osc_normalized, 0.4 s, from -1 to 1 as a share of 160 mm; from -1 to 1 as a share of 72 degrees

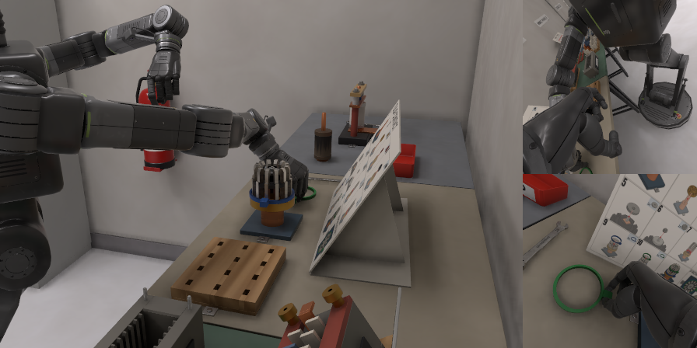R 624 2 916, 10 10 -99, 66 -75 0, 1, tips 14 34 124, 16 58 125, 6 43 70, -10 40 62, -21 39 56. L 339 172 1151, 0 0 -100, 51 86 0, 30, tips 16 -16 107, 16 -78 108, 6 -43 74, -10 -40 66, -21 -39 59. Base. Camera 18 -1015 1430, 42 84 -36, 89 -45 -1

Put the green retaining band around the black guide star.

[-0.006, -0.007, 0.285, 0.004, -0.005, 0.004, 1.00, 0.000, 0.000, 0.000, 0.000, 0.000, 0.000, 0.001, 0.001, -0.020, 0.001, 0.002, -0.019, -0.003, 0.007, -0.014, 0.000, 0.000, 0.000, 0.000, 0.000, 0.000, 0.38, 0.000, 0.000, 0.000, 0.000, 0.000, 0.000, 0.000, 0.000, 0.000, 0.000, 0.000, 0.000, 0.000, 0.000, 0.000, 0.000, 0.000, 0.000]
